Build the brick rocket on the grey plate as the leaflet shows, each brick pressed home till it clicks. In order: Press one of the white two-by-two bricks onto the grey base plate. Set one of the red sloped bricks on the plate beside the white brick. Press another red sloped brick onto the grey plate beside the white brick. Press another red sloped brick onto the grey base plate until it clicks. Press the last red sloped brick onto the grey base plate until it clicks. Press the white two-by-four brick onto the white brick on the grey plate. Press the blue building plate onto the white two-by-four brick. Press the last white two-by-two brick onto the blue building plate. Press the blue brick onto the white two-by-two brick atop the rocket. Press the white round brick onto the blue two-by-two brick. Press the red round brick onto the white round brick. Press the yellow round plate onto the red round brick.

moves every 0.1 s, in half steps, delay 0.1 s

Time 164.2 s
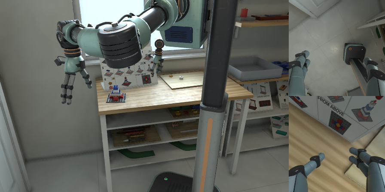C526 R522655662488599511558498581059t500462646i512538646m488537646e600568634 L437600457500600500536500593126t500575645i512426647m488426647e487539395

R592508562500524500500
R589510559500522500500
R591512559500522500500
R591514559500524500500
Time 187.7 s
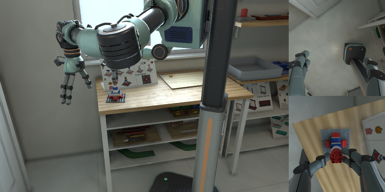C526 R451652614501600503497497600025t500476645i512518647m488519647e526593586 L437600457500600500536500593126t500575645i512426647m488426647e487539395

Rt500497500i500504500m500504500
Rt500490501i500513500m500513500
Rt500492501m500511500
Rt500496501i500508500m500507500
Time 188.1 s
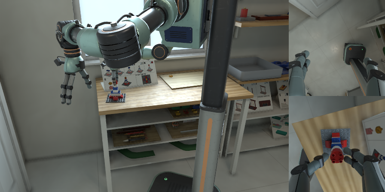C526 R451652614501600503497497600035t500472645i512523647m488524647e526593586 L437600457500600500536500593126t500575645i512426647m488426647e487539395

hold
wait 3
R504482501
R504466501
R502452501
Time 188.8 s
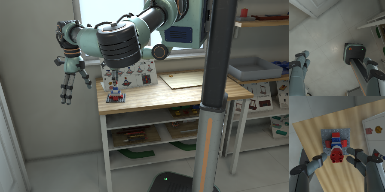C526 R451651614501600503497497600046t500468646i512531647m488531647e526593586 L437600457500600500536500593126t500575645i512426647m488426647e487539395

R502446501
R502462501
hold
hold
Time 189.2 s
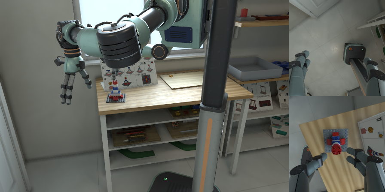C526 R451641614500600503497497600046t500468646i512531647m488531647e525593585 L437600457500600500536500593126t500575645i512426647m488426647e487539395

hold
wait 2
Rt500494502i500506502m500506502
Rt500480503i500520503m500520503
Rt500467502i500529502m500532502
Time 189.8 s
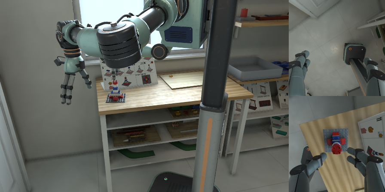C526 R451641614501600503497497600049t500466646i512532647m488532647e525593585 L437600457500600500536500593126t500575645i512426647m488426647e487539395

Rt500464498i500535498m500531499
Rt500477496m500524496
Rt500488496
Rt500496498
